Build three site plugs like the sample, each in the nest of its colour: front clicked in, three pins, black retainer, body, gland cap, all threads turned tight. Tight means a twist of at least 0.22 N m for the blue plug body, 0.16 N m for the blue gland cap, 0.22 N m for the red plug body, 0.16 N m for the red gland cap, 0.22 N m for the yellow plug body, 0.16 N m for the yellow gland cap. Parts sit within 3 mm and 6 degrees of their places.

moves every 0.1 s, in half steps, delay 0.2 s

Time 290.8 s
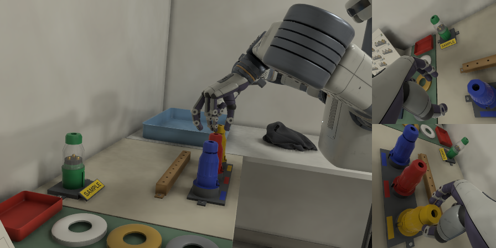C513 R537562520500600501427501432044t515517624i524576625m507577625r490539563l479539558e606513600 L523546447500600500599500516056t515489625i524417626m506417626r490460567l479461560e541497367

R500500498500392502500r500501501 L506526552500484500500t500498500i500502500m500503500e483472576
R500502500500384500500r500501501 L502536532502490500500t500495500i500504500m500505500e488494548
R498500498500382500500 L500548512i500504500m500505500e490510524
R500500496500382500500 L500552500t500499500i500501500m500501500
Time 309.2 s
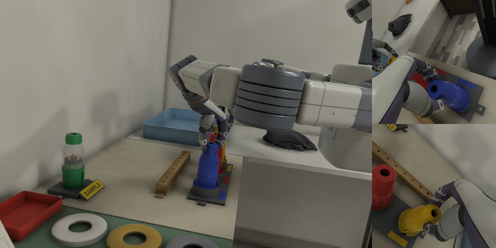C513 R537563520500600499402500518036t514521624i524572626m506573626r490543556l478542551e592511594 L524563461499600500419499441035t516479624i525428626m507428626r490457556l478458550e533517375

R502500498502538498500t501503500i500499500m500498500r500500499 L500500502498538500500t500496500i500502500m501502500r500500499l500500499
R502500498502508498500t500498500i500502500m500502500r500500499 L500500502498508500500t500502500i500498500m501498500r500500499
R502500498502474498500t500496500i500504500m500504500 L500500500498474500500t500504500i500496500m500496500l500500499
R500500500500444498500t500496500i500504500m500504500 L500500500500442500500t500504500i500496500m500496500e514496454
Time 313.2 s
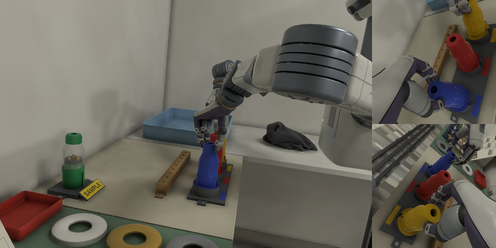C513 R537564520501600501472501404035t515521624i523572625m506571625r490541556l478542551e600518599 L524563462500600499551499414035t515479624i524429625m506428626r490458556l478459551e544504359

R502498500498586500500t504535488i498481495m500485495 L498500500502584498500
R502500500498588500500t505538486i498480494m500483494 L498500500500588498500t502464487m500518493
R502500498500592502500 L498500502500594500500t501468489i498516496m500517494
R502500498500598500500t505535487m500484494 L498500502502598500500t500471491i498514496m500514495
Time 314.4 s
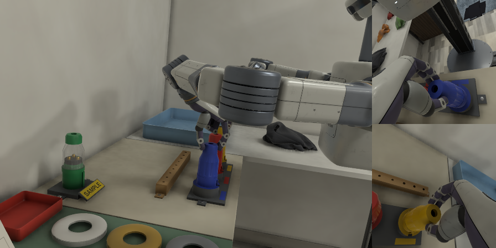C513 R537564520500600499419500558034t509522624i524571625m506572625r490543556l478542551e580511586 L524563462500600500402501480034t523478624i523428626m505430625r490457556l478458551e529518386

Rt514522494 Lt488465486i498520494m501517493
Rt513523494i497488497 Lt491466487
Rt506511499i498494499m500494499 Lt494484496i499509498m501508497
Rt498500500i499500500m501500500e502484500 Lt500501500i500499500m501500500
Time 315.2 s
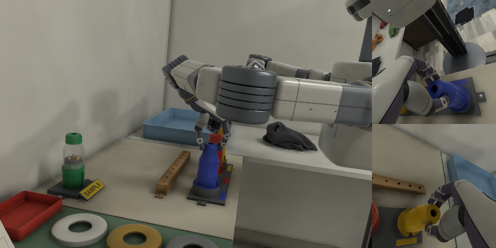C513 R537564520500600501423499564038t510520624i526572625m506573625r490543556l478542551e578508584 L524564462500600500401500487036t525479624i524427625m505428625r490457556l478458551e528518388

Rt504496500i498505500m500502500r500498507l501498506 Lt493504500i499497500m501495500r500503504l501503504
Rt504500500i498501500m500499500r500499506l500499504 Lm501499500r500501506l501501505
Rr500499503 Lt497500500m501501500r500501503
R500498500i500499500r500500502l500500502e502486500 L500498500r500500503l500500503
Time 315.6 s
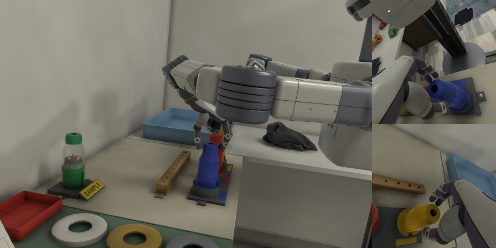C513 R537564520500600501423499564052t513513624i524580625m506580625r490541560l478541554e578508584 L524564462500600500401500488051t518486624i524420625m505420625r490459559l478460554e528518388

R500486500r500500502e504478500 L500488500r500500502
R500468500t500499500i500501500m500501500e506476500 L502470500t499501500i500499500m500499500r500500502l500500502
R506448508500494500500t500487500i500513500m500513500r500500502l501500501e522474510 L502456496500490500500t499513500i500487500m500487500r500500502
R512436524500482500500t500485500i500515500m500515500l501500501e550474530 L502452486500478500500t500515500i500485500m500485500r500500502
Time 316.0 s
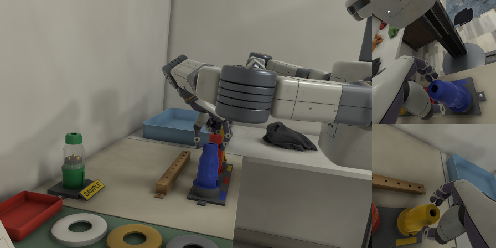C513 R537563520500600500423500564050t515514624i524580625m507579625r490541564l478540557e578506584 L524563462501600500401501488050t516486624i523421625m506421625r490460563l478461558e528517388

R522430540500468500500e584480553 L502450474500458500500t500512500e520472444
R532424554500456500500i500504500l500499501 L504450464500440500500e531472422
R533428560500454500500 L506450458500430500500e541474410
R532436556500456500500 L506454454500426500500
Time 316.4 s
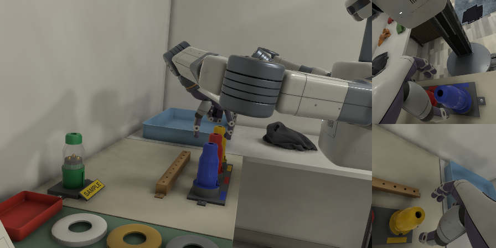C513 R539551525500600500416500554077t514501624i524594625m507593625r490541566l479540559e588501590 L524554459500600500404500473077t515499624i523407625m506407625r490460566l478461559e530513383

R524456544500464500500 L504458454500424500500
R516476530500474500500 L502460454500426500500
R508492518500486500500 L502462456500428500500e563486421
R504498508500494500500 L502466458500432500500e563484431
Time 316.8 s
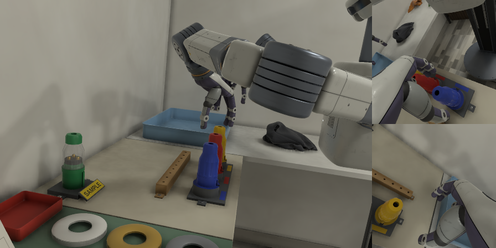C513 R545538536500600500404500527080t514499624i524594626m507594625r490541566l478539559e611503601 L525544450500600500429500429080t515501624i523406625m506406625r490460566l478461559e540509364

L502476466500444498500
L502488476500458500500
L502498486500476500500
hold
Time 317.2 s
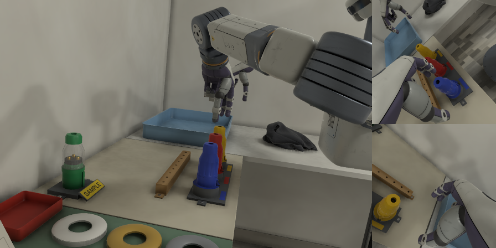C513 R547537538500600500402500520080t515499624i524594626m507594625r490541566l478539559e616505602 L526537442500600500465500406080t515501624i523406625m506406625r490460566l478461559e552506350

hold
hold
hold
hold
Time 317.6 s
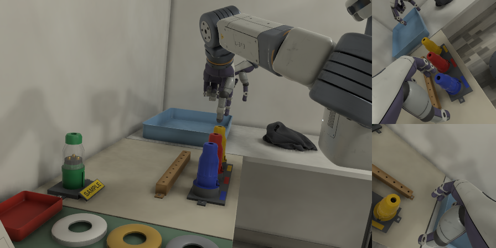C513 R547537538500600500402500520080t515499624i524594626m507594625r490541566l478539559e616505602 L526537440500600500480500402080t515501624i523406625m506406625r490460566l478461559e555507347

hold
hold
hold
hold
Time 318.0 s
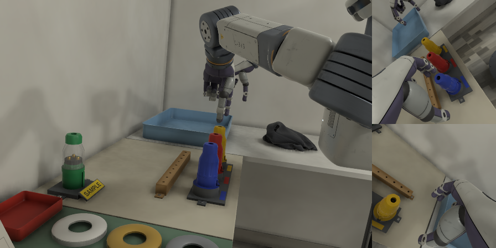C513 R547537538500600500402500520080t515499624i524594626m507594625r490541566l478539559e616505602 L526537440500600500480500402080t515501624i523406625m506406625r490460566l478461559e555507347

hold
hold
hold
hold
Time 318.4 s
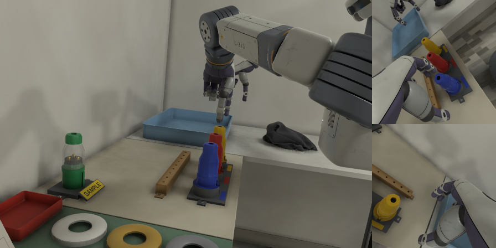C513 R547537538500600500402500520080t515499624i524594626m507594625r490541566l478539559e616505602 L526537440500600500480500402080t515501624i523406625m506406625r490460566l478461559e555507347

done
